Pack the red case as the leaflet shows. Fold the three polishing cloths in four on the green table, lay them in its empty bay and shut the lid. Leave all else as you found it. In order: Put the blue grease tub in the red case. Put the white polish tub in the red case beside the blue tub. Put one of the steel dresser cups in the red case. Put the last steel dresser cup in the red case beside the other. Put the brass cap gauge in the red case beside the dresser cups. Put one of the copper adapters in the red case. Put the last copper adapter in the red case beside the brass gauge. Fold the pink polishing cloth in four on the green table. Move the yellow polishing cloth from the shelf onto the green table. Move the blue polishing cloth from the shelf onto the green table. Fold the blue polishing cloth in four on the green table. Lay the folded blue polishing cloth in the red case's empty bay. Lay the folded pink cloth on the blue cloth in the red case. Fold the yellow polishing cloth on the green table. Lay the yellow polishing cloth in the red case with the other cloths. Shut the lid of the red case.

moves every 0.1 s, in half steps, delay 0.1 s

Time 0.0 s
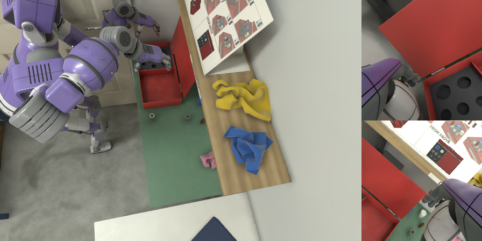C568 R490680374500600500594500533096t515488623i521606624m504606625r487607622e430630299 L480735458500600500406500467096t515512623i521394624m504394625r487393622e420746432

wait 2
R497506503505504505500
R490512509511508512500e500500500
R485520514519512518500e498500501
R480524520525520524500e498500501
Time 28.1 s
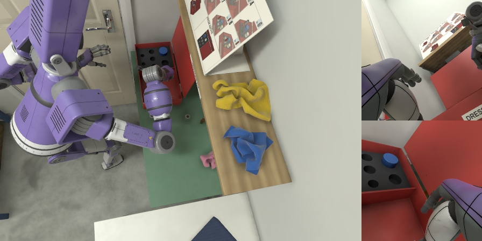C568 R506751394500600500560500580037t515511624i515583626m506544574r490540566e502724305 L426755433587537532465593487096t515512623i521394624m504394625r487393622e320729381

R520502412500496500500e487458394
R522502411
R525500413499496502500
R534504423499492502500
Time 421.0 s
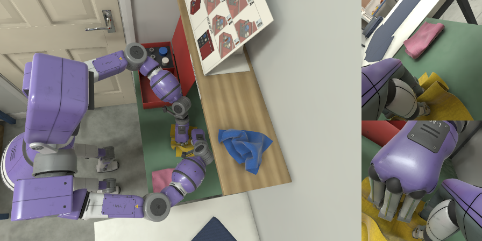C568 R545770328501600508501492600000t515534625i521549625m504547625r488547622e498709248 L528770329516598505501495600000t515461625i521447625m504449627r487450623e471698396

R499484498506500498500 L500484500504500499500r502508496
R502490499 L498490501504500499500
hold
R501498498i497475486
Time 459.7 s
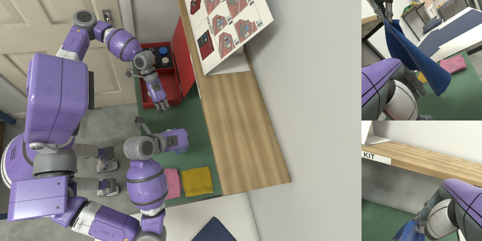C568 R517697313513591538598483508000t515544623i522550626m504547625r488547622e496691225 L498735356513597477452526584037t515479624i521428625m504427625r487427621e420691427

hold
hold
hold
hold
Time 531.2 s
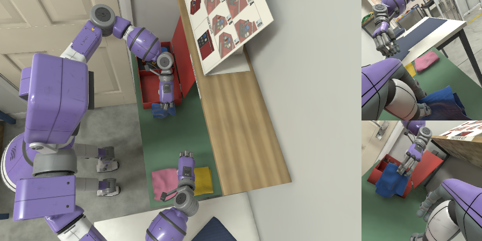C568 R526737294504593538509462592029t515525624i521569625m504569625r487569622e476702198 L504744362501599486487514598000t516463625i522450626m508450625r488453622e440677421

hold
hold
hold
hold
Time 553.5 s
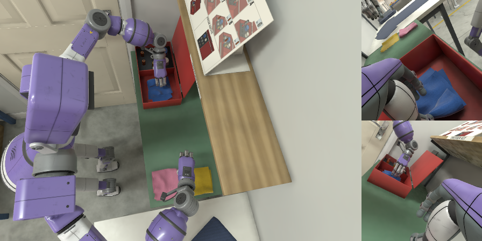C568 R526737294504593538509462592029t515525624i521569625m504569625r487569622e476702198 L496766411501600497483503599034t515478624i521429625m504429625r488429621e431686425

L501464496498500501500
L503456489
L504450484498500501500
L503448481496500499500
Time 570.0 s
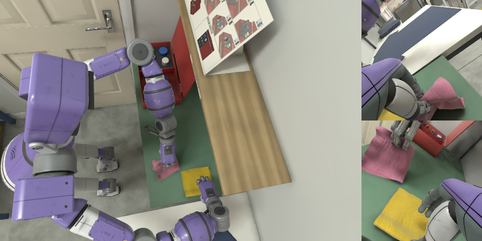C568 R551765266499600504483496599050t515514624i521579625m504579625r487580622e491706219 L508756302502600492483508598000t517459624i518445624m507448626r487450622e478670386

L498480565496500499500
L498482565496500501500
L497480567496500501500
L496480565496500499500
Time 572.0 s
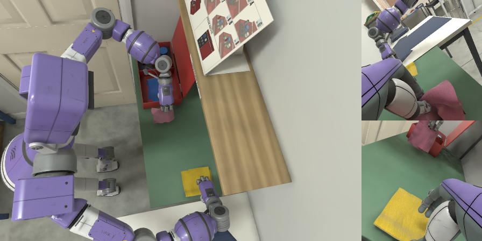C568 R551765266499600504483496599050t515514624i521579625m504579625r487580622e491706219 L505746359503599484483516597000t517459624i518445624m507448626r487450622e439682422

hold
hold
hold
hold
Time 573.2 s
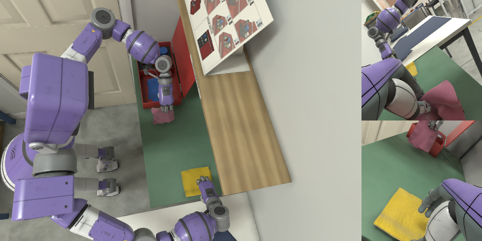C568 R551765266499600504483496599050t515514624i521579625m504579625r487580622e491706219 L504747361503599484483516597000t517459624i518445624m507448626r487450622e438682422

L490502550
L490504558
L491504560498500501500
L489504563
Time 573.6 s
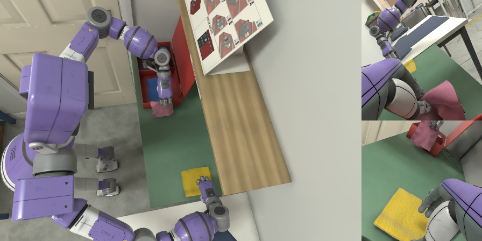C568 R551765266499600504483496599050t515514624i521579625m504579625r487580622e491706219 L503747372503599484483516597000t517459624i518445624m507448626r487450622e433684424

L489506561
L490510556
L491514552
L492522548502500501500
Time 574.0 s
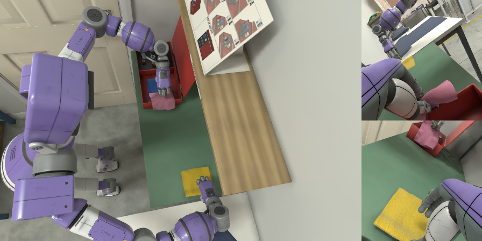C568 R551765266499600504483496599050t515514624i521579625m504579625r487580622e491706219 L501749384503599483483517597000t517459624i518445624m507448626r487450622e429685425

L493526545504500501500
L493528543
L491528544504500501500
L492528539504500501500
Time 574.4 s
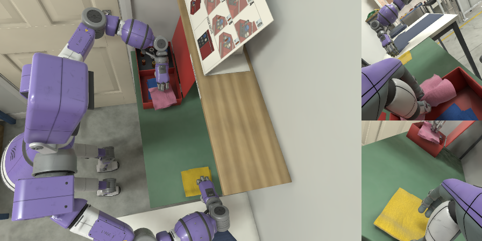C568 R551765266499600504483496599050t515514624i521579625m504579625r487580622e491706219 L499755395502599485483515597000t517459624i518445624m507448626r487450622e429687425

L495526534506500500500
L495526530506500500500
L495526528507500502500
L494524526507500502500e508498498
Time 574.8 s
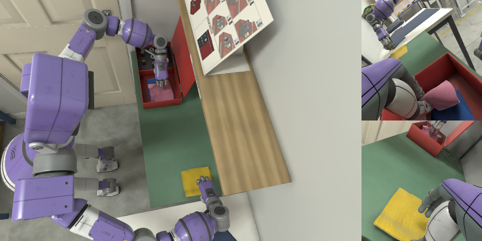C568 R551765266499600504483496599050t515514624i521579625m504579625r487580622e491706219 L497761402501599490483511598000t517459624i518445624m507448626r487450622e429688425

L496522524506500500500
L498516517506500500500
L497512511
hold
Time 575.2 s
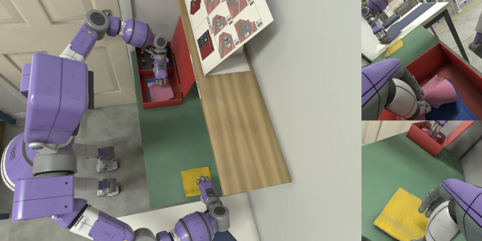C568 R551765266499600504484496599050t515514624i521579625m504579625r487580622e491706219 L497764406501600493483507598000t517459624i518445624m507448626r487450622e431688425

hold
L500500500
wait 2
L501502502
L499504504
L500506506502500499500
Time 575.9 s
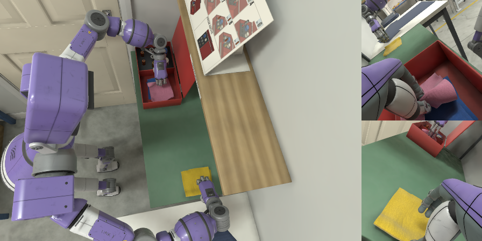C568 R551765266499600504483496599050t515514624i521579625m504579625r487580622e491706219 L497765407501600494483507598000t517459624i518445624m507448626r487450622e431688425

L500506506
L498506509502500499500
L498508509502502499500
L498508509
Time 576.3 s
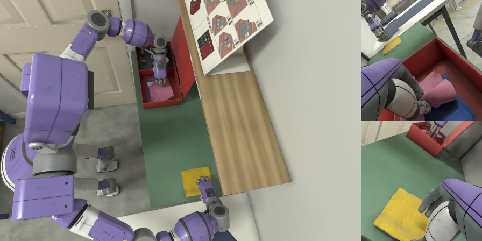C568 R551765266499600504483496599050t515514624i521579625m504579625r487580622e491706219 L496767409501600495483505598000t517459624i518445624m507448626r487450622e431689425

L500508506502500501500
L500506506
L499504504502500499500
hold
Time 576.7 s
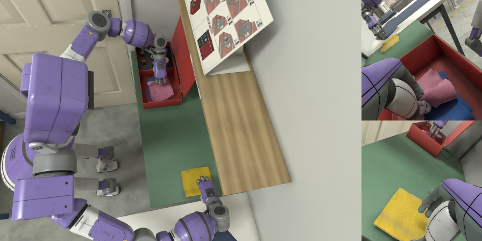C568 R551765266499600504483496599050t515514624i521579625m504579625r487580622e491706219 L496768410501600496483504599000t517459624i518445624m507448626r487450622e431689425

hold
hold
Lm498514493
Lt502472485i501512494m498509495r500496500
Lt499496496i502498499m499493499r500485501
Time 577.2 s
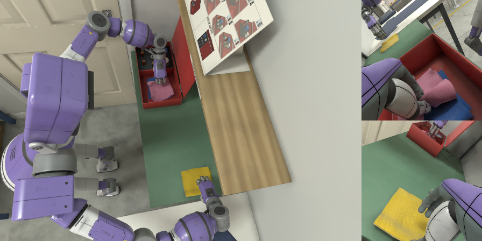C568 R551765266499600504483496599050t515514624i521579625m504579625r487580622e491706219 L496768410501600496484504599000t516459624i517444624m504448625r487449622e431689425

Lt499517500i503486501m500484501r500481500
Lt498521501i502484502m499481500r501487500
Li502486502m499486500r500490499
Lt499508501i501495501m500494500
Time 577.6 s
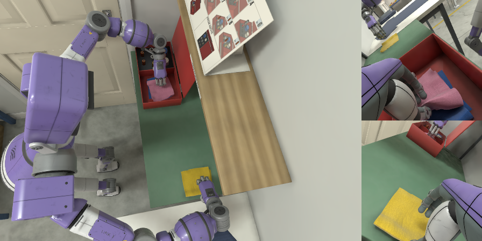C568 R551765266499600504483496599050t515514624i521579625m504579625r487580622e491706219 L496768410501600496484504599029t515475624i520430625m504431625r488432622e431689425

Lt500501500
Li500501500r500499500
hold
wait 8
L500496500
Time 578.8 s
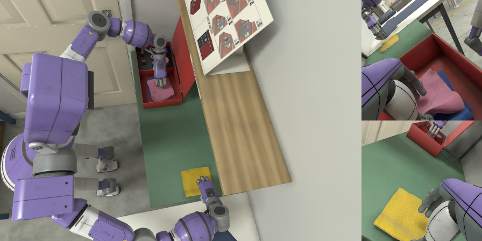C568 R551765266499600504483496599050t515514624i521579625m504579625r487580622e491706219 L496768410501600496484504599035t515478624i521428626m504428626r487427621e431689425

L501492502
L499486504
L498480507
L500474506501500502500
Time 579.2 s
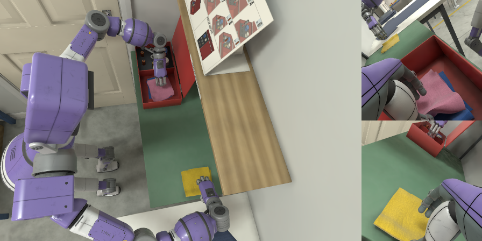C568 R551765266499600504483496599050t515514624i521579625m504579625r487580622e491706219 L496764411501600497484504599035t515478624i521428626m504428626r487427621e430688425

L499470504
L500462500498500501500
L501452498496500499500
L502446493
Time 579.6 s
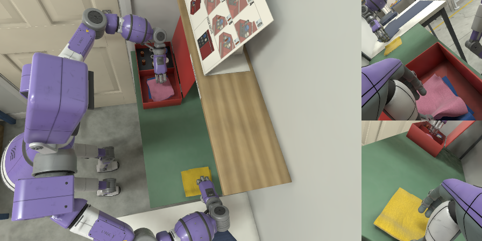C568 R551765266499600504483496599050t515514624i521579625m504579625r487580622e491706219 L496755411501600495484505599035t515478624i521428626m504428626r487427621e428686425

L502446491496500501500
L500458494496500501500
L501474496
L499488498
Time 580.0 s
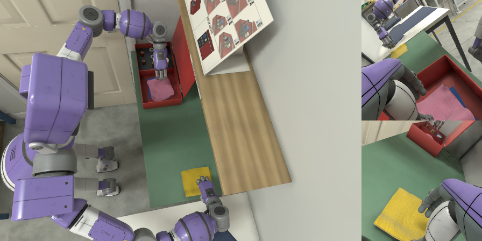C568 R551765266499600504483496599050t515514624i521579625m504579625r487580622e491706219 L496748410501600493484507598035t515478624i521428626m504428626r487427621e426684426

L500496500
hold
hold
R500502500t500503500i500497500m500498500r500497500 L497494495498496499500
R500504500t500505500i500495500m500496500r500495500 L491484490498490499500
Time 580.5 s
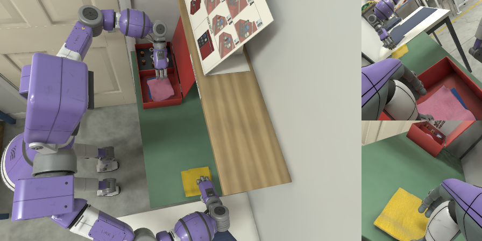C568 R551765266499600504483496599049t515515624i521579625m504579625r487579622e491706219 L496747409501600493482507598035t515478624i521428626m504428626r487427621e425684426

R500508500t500504500i500498500m500499500 L483470484497484497500
R502510499t501516498i500492499m500496500 L479460476495480497500
R502510499t500502500i500499500m499500500 L476454473493476496500
R501512498t500512498i500492499m500495500 L474452472493472496500
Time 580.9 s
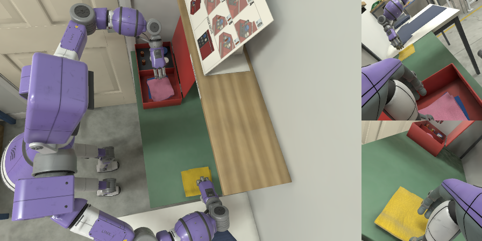C568 R551767266499600504483496599033t516525623i521572625m504575625r487575622e491707220 L493740406504599491471510595035t515478624i521428626m504428626r487427621e414684428

R501514498t499494501i500502501m500500501 L472450470493472496500
R500512500 L472452470493474498500
R500512500m500501500 L474450470493474498500
R502514499498500501500i500502500 L474450472493474496500e443516488
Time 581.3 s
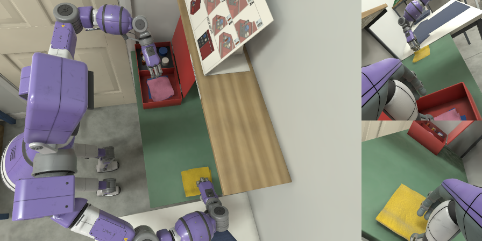C568 R551769265499600504483496599038t515521624i521573626m504574626r487575622e491708221 L486728398509599487450516585035t515478624i521428626m504428626r487427621e400686427

R502514499 L474450470491472496500e443520488
R502512499t500499500 L474452470491474496500e449520486
R502512499 L474454472493476496500
R500512500 L477458475495476497500
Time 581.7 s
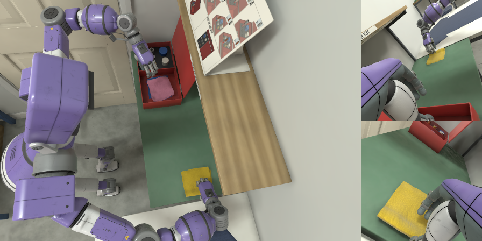C568 R552772265499600503483497599039t515520624i521574626m504574625r487575622e491709223 L481717392516598484435522573035t515478624i521428626m504428626r487427621e388690424

R500510500 L482468480496482499500
R502506499499500498500 L488478485496488499500
L494490493
hold
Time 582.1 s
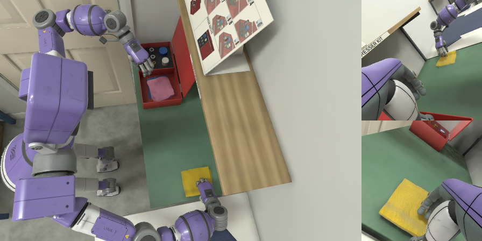C568 R552774265500600503483497599040t515519624i521574626m504574625r487575622e491710223 L478713389518597484428524565035t515478624i521428626m504428626r487427621e384691423

hold
hold
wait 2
R500502500
R500506500
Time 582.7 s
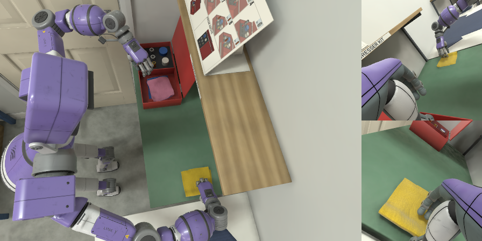C568 R552774265500600503483497599040t515519624i521574626m504574625r487575622e491710223 L478712389518597483429524566035t515478624i521428626m504428626r487427621e384691423

R500508500
R500506500
R500506500
R500508500
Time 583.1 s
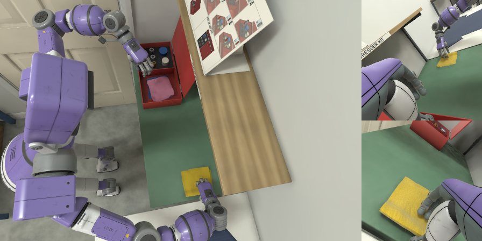C568 R552775265500600503483497599040t515519624i521574626m504574625r487575622e491711224 L478712389518597483429524566035t515478624i521428626m504428626r487427621e384691423

R500508500
R500508500
R500506500
R500500500
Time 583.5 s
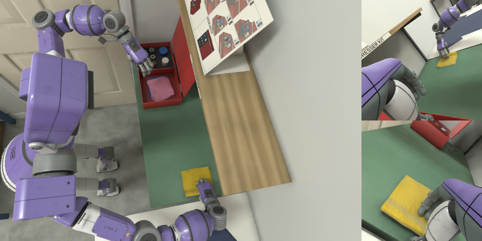C568 R552776265500600503483497599040t515519624i521574626m504574625r487575622e491711225 L478712389518597483429524566035t515478624i521428626m504428626r487427621e384691423

hold
Rm500501500
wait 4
R500502500
R500504500
R498506501
R498508501
hold
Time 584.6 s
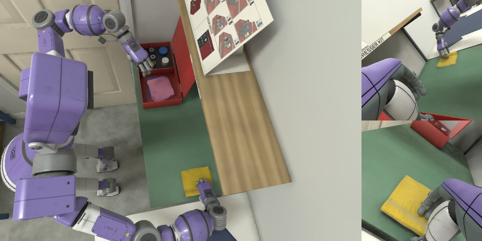C568 R552777265500600503483497599040t515519624i521574625m504574625r487575622e491711224 L478712389518597483429524566035t515478624i521428626m504428626r487427621e384691423

hold
hold
Rt501501500
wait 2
Rt501504500i500496500m500497501r500495500
Rt500505500i500495500m500496500r500494500
Ri500495500m500495500r500494500
Rt500505500i500494500m500495500r500494500
Ri500494500m500495500r500494500
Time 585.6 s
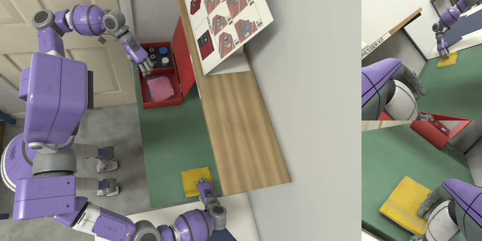C568 R552777265500600503483497599033t515522624i521570626m504570625r487568622e491711224 L478712389518597483429524566035t515478624i521428626m504428626r487427621e384691423

Rt500505500i500494500m500495500r500494500
Rt500505500i500494500m500495500r500494500
Rt500505500i500494500m500495500r500494500
Rt500506500i500494500m500495500r500494500
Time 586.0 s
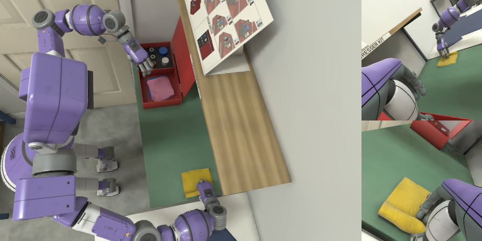C568 R552776265500600503483497599021t515527625i521563626m504563625r487560622e491711225 L478712389518597483429524566035t515478624i521428626m504428626r487427621e384691423

Rt500506500i500493500m500495500r500494500
Rt500506500i500493500m500495500r500494500
Rt500507500i500498499m500495500r500494499
Rt500507500m500495500r500494499
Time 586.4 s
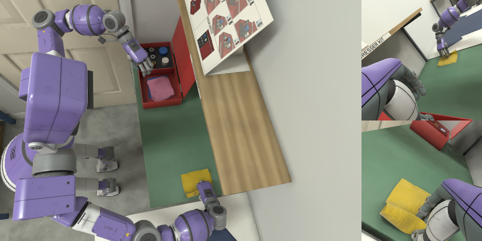C568 R552776266500600503483497599011t515532625i521558627m504558626r487553622e491711225 L478712389518597483429524566035t515478624i521428626m504428626r487427621e384691423

Rt500508499m500494500r500495500
Rt500509499m500494500
Rt500507498i500498500m500498499r500502500
R499508498t502523492i499489497m500494497r500502500
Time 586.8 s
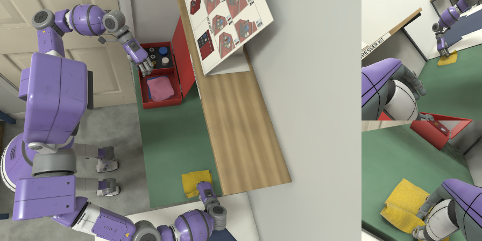C568 R552776265500600503483497599005t515535626i521559625m504553626r487547622e491711224 L478712389518597483429524566035t515478624i521428626m504428626r487427621e384691423

Rt504536482i499480492m501490494r500501500
Rt505541477i498477489m501487493
hold
Ri496480490
